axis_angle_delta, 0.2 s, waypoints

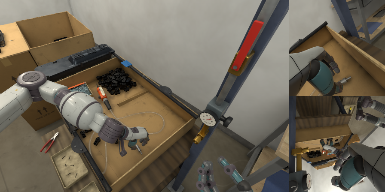R 732 -317 411, 51 84 20, -51 47 -72, 18, tips 21 39 153, 29 77 155, 6 77 154. L 737 8 62, 0 1 -100, -98 20 0, 30, tips 21 -32 153, 30 -82 154, 6 -83 154. Camera 481 -291 853, 49 49 -72, 71 -70 0

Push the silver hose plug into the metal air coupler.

right position: 0.0 0.0 0.0; gripper: 1.8; thumb: 0.0 0.0 0.0; index: 0.0 0.0 0.0; middle: 0.0 -0.1 0.0
left position: -0.1 -0.1 -1.6; rotation: -0.85 0.00 -0.52 0.6; gripper: 3.0; thumb: 0.0 -0.1 0.0; index: 0.0 -0.1 0.0; middle: 0.0 0.0 0.0
